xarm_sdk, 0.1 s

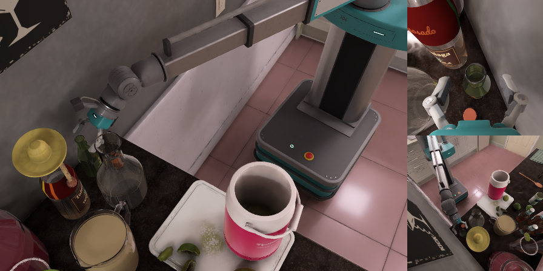R 1070 -327 145, 78 -16 -60, -19 -98 1, 66. Camera 1318 287 980, -45 -37 -82, -62 79 -1
arm.set_servo_cartesian([1070.4, -327.2, 145.0, 178.8, -53.1, -9.8])
arm.set_gripper_position(801)

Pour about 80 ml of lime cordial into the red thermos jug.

arm.set_servo_cartesian([1073.4, -327.6, 144.7, 178.8, -53.1, -9.9])
